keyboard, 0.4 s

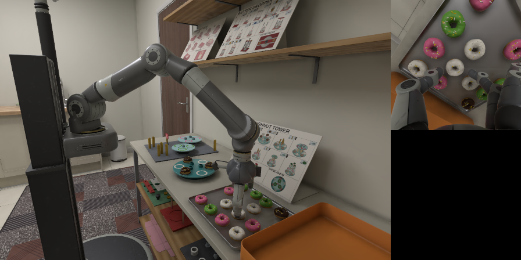R 157 433 646, 0 100 0, 32 0 95, 57, tips 0 -41 176, 30 122 160, 0 39 178, -30 125 157. Base. Camera 1246, 0 24 97, 100 0 0

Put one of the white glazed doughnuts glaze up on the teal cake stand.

> f23
